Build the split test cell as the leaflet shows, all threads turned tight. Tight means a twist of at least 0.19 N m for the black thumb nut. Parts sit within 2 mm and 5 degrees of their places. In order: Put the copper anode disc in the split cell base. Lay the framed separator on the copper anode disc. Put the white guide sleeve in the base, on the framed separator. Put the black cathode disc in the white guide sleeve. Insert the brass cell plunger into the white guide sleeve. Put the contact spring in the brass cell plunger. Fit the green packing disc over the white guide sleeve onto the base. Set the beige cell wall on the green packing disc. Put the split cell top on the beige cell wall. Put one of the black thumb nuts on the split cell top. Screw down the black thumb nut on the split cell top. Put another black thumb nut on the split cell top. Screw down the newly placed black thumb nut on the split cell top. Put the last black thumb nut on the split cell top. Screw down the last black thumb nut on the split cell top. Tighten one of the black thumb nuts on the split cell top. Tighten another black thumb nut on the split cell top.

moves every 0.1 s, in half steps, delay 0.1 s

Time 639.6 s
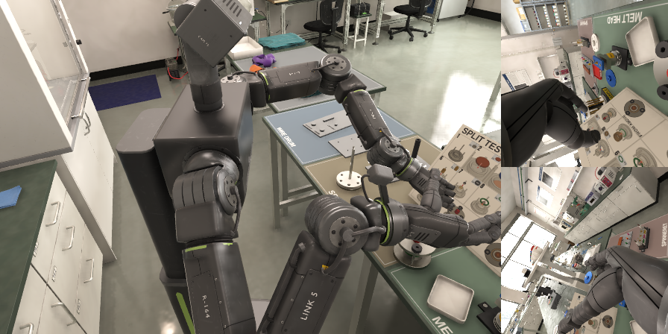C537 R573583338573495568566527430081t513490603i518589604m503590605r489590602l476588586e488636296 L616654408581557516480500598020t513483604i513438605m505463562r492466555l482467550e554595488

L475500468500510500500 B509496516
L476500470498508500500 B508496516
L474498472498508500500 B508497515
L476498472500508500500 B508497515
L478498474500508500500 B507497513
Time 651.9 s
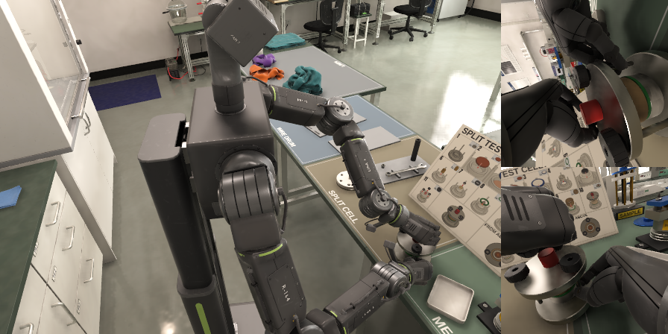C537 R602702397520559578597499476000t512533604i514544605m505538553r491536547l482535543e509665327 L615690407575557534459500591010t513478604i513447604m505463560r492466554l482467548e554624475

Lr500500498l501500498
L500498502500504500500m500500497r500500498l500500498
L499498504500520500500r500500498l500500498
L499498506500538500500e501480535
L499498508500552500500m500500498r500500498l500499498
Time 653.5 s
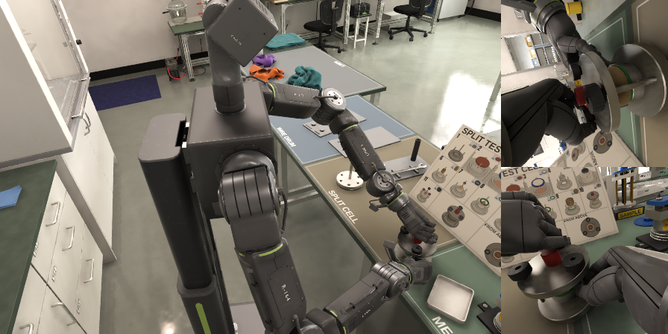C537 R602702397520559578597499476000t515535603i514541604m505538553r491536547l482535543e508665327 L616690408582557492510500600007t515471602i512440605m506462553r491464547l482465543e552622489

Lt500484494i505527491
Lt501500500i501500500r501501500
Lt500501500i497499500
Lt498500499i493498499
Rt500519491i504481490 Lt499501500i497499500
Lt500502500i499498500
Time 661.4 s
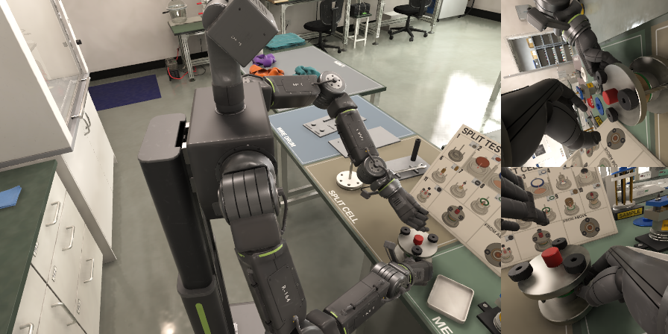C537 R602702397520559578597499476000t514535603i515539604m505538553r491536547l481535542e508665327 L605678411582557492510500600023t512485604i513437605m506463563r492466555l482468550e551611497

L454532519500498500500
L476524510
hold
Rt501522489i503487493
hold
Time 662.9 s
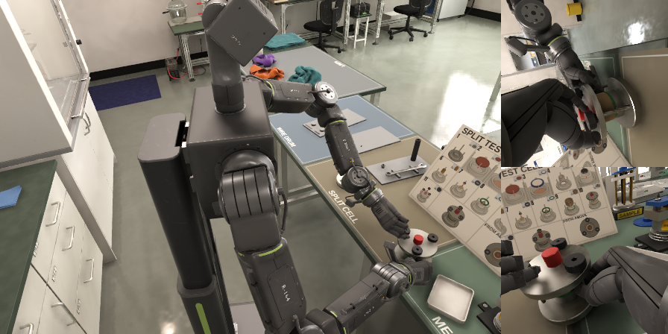C537 R602702397520559578597499476000t514536603i515539604m505538553r491536547l481535542e508665327 L599689414581558494508500600022t513485604i513437605m506463563r492466555l482468550e547621499

hold
Lt500496500i500505500
Lt500497500i500505500
Lt500497500i500505500
Lt500496500i500499500
Lt500501500i500502500
Lt501484495i503518494m500500498r500500499l500499499
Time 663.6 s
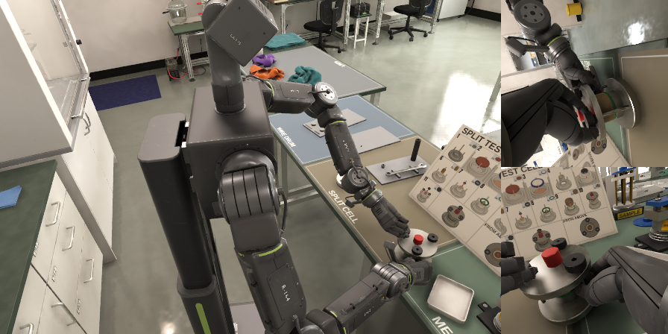C537 R602702397520559578597499476000t514536603i515539604m505538553r491536547l481535542e508665327 L599690414581558494508500600013t513478604i512443606m506463563r492466555l482468550e547621499

Lt503469487i506533484m500500497r500500497l500500498
L498498502500504498500t506460478i509540475
L497498504498522498500m500500497l501500498
Rt499515493i501493497 L499498506498542500500r500500498l501499498
Rt499511495i501496498 L501498506500558500500t505461478m500500497r500500498
L501498508502564500500i509540475r500500498l500500498
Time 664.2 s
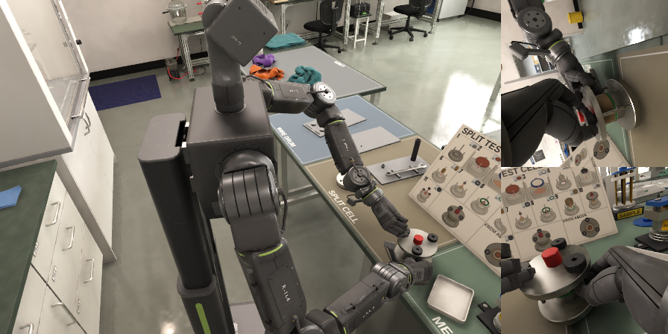C537 R602702397520559578597499476000t514536603i515540604m505538553r491536547l481535542e508665327 L599689414580557482522501598009t514475604i513445605m506463558r492466552l483467547e544623502

Rt499512495i501494498 L501500508502566500500
Rt499515493i501492497 L501500506500564500500t502464480i509541474m500500498r500500498l500500498
Rt500517492i502490496 L497500504498548500500i510543473m500500498r500500498
Rt500519491i502487494
Rt501521489i503485492 L501500496m500500498r500499499l500499499
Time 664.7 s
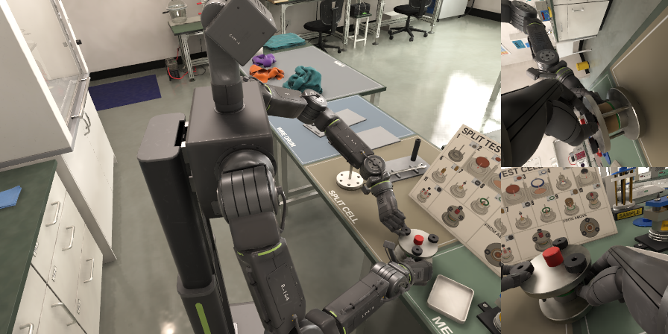C537 R601702397520559578597499476000t514536603i515540604m505538553r491536547l481535542e508665326 L599689415566557452559500581007t515473603i512444605m506463555r492467549l482467544e540631503

Ri503485493
hold
Ri503485492 L503498494500500500500t503465480i508537476m500499499r500499499l500499499
hold
hold
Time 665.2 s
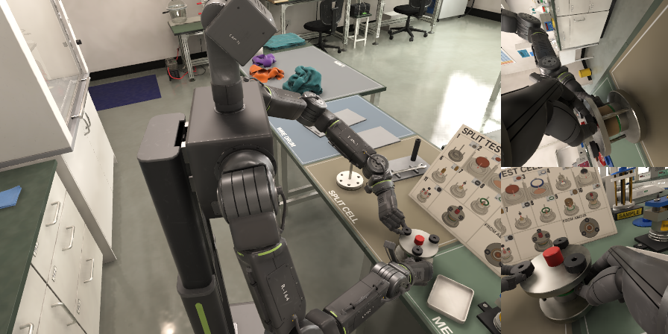C537 R602702396520559578597499476000t514536603i515540604m505538553r491536547l481535542e509665326 L599690415565558450561500579006t513473603i513448604m506462553r492465548l482465543e540631503

hold
L498498500r499499499
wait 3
L498498500
hold
Ri503485492
Rt500519489i503486493 L498498500
Rt500518489
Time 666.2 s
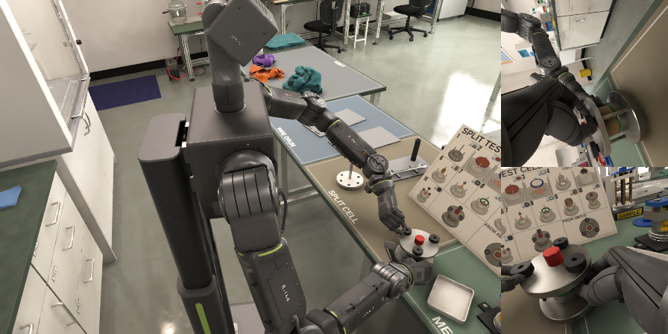C537 R602702396520559578597499476000t514536602i514541604m505538553r491536547l481535542e508665327 L599690416565558450561500579005t513473603i513448604m506462553r491464547l482465543e540631503

Lt501481492i503521491
Lt500501500i500501500
Rt500519490 Li498498500
Lt500501500i497497500
Ri503485493 Lt500501500i499497500
Lt500501500i499497500
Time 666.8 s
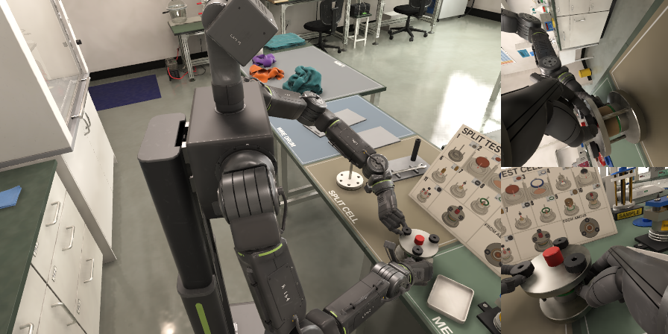C537 R602702397520559578597499476000t514536602i514540604m505538553r491536547l481535542e508665327 L599689416565558450561500579010t513476603i515445604m506462553r491464547l482465543e539631503

Lt499508500i498492500m500501504r500500502l500501502
Lt499509501i498492501m500502506r500501503
Li499495501m499502506r500502506l501502505
Rt500521490 Lt500502501i500499501m499500505r500501503l500501502
Li500501500m500500504r500500502l500500501
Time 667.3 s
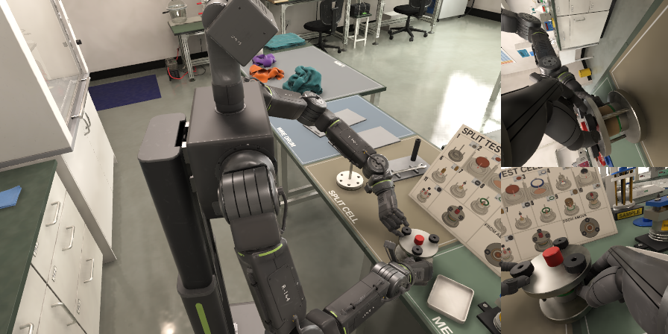C537 R602702397520559578597499476000t514536602i515540604m505538553r491536547l481535542e508665327 L599690416565558450561500579022t512485604i513437606m505464560r491466552l482467547e540631503

Lr500500502l500500501
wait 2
Lr500500502l501500501
Ll501500501
Ll500500501
L498498498l500500501
Ll500500501
hold
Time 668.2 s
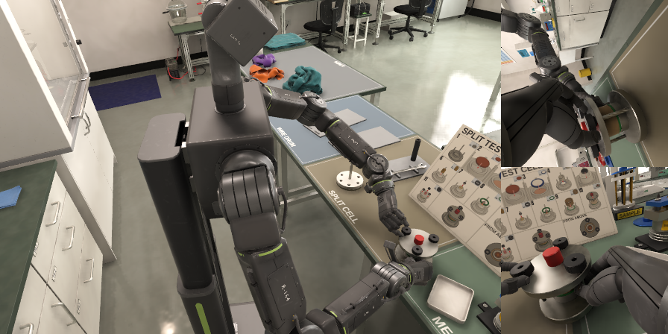C537 R602702397520559578597499476000t514536603i515540604m505538553r491536547l481535542e508665327 L599689415565558450561500579020t513484605i513438605m506464562r491466555l482467549e540631503

hold
L499500496500496500500
L501498492500490500500
L501498492500480500500
L501498494500470500500
L499500496500464500500
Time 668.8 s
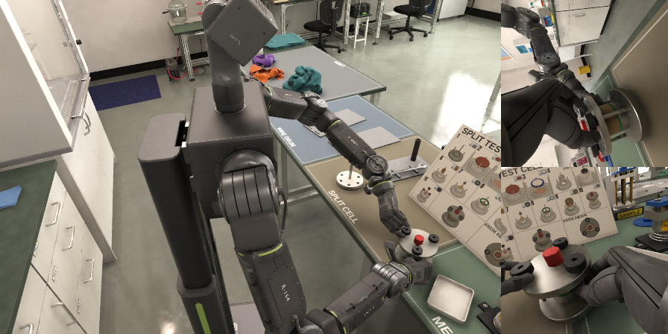C537 R602702397520559578597499476000t514536603i515540604m505538553r491536547l481535542e508665327 L599690414568558455555500583020t513484605i513438605m506464562r491466555l482467550e540630503

L497500495500460500500
L497498495500458500500
L497498495500456498500
L497498495500460498500
L496498497500466500500
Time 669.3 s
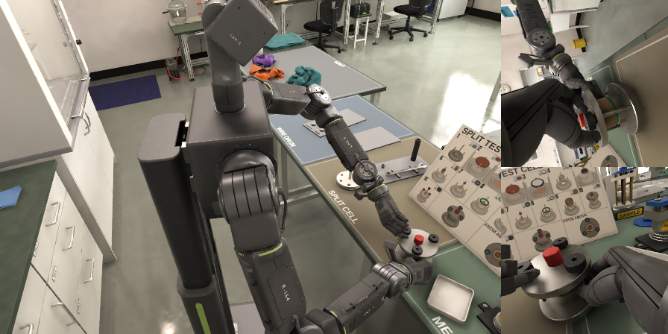C537 R602702397520559578597499476000t514536603i515540604m505538553r491536547l481535542e508665327 L600690414578558476529500596020t513484605i513438605m506464562r491466555l482467550e545622502

L498498500500476500500
Lt500497500i500503500
Lt500495500i500505500
Lt500495500i500505500
Lt500495500i500505500
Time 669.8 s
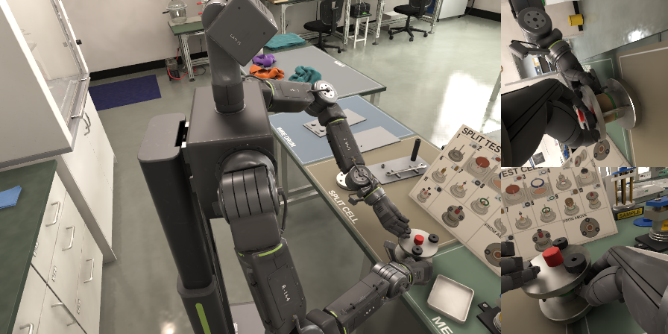C537 R602702397520559578597499476000t514536603i515540604m505538553r491536547l481535542e508665327 L600690414581558487516500599015t513481605i513441605m506464562r491466555l482467550e547620500

Lt500495500i500506500
Lt500498500i500501500
Lt501484495i502517494m500500499r500500499l501500499
Lt503469486i506531485m500500498r500500497l501500498
L498498500500502500500t506459476i509540475m500500497
L498498502500518500500l500500498
L500498502500538500500i509540475m500500497r500500498l500500498
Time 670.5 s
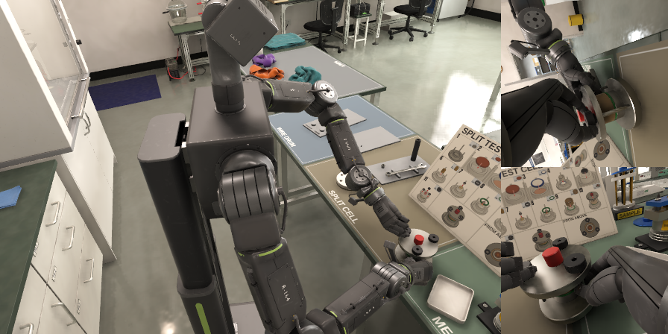C537 R602702397520559578597499476000t514536603i515540604m505538553r491536547l481535542e508665327 L600689414581557486517500599009t513475604i513445605m506464560r492466553l482467548e547621500

L499498504500552500500r500500498
L501500506500560500500t504461477m500500497r500500498l501499498
L501500506500562500500
L499500506500560500500t502462478i510541473m500500497r500500498l500500498
L498500502500544500500t501464480i510543473r500499498l500500498
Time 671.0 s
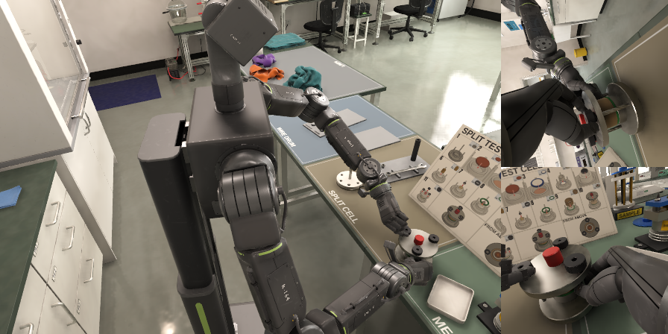C537 R601702397520559578597499476000t514536603i515540604m505538553r491536547l481535542e508665326 L600689415571558459551500586007t517473603i512442606m506464556r492466550l483466545e540631503

Lt500466481i510545471r500499498
L499500496498510500500i510543472m500499499l500499499
hold
Lt500466481m500499499r500499499
hold
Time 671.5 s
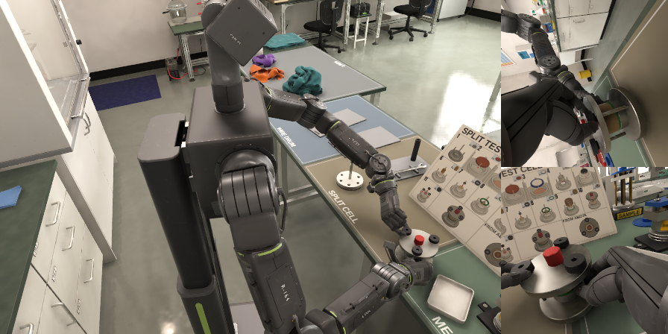C537 R601702396520559578597499476000t514536603i515540604m505538553r491536547l481535542e508665326 L600689415564557449562500578007t516472603i512443605m506463553r492465548l482465543e539632502

hold
L498498500500500500500
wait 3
L498498500500500500500
Rt499521489
Rt499520489i503486493 Lt499466481i509543472
Rt499519488i503487493
Rt499520489 Lt499475489i507533484
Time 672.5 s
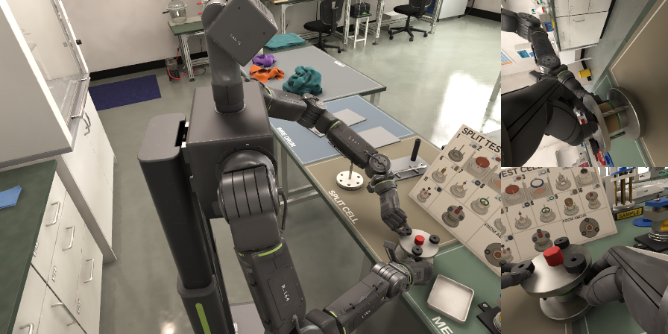C537 R602702397520559578597499476000t514535602i515540604m505538553r491536547l481535542e508665327 L600689415564558450562500579007t514473603i512443605m506462553r492464547l482465543e539632502

Lt500492498i502511498
Rt499519489i503488493 Lt501500500i500499500
Rt499521489i503486493 Lt501500499i500498500
Lt500501499i500498499
Li500498500
Lt499507500i500495500m500500502r500500501l500500501
Lt498508501i500496500m500500505l500501503
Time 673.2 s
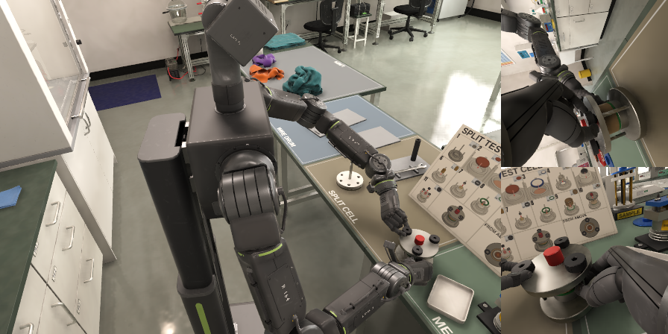C537 R602702397520559578597499476000t514536602i515540604m505538553r491536547l481535542e508665327 L600689415564558450562500579013t515476603i512440605m506462553r492464547l482465543e539632502

Li500499500r500501505l500501502
Lt498503501m499500505r500501503l500501504
Lm499501504
Lm500501504r500500502
Lm500500502l500500501
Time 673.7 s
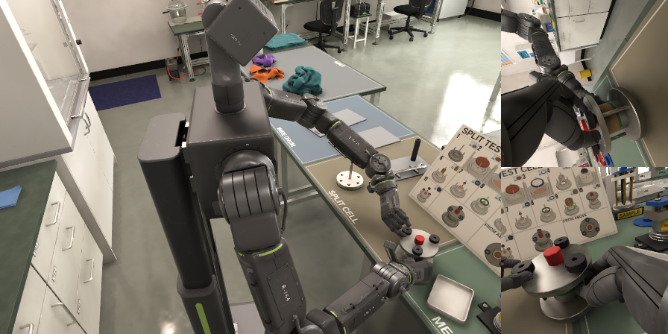C537 R602702397520559578597499476000t514536602i515540604m505538553r491536547l481535542e508665327 L600689415564558449562500578021t513484604i512437605m505464561r492466552l482467548e539632502

Ll500500501
Lm500500501r500500502
Ll501500501
Lr500501502l501501501
L496500497500498500500l501500501
L497500495500494500500l500500501
L497500493500486500500
L497500493500476500500
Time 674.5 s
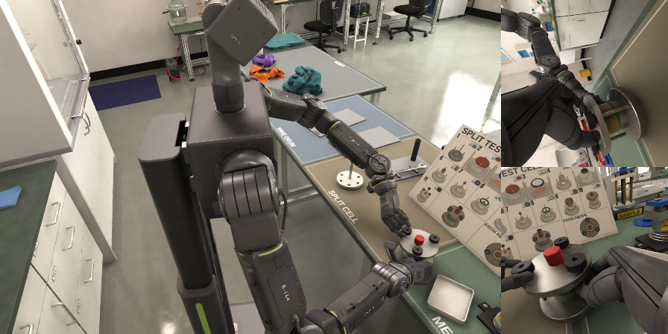C537 R602702397520559578597499476000t514536602i515540604m505538553r491536547l481535542e508665327 L600689415565558451561500580021t513484604i512437605m505464562r492466555l482467550e539632502

L495500493500466500500
L495498493498460500500
L495498493498456500500
L497496495498456500500
L497496495500458500500
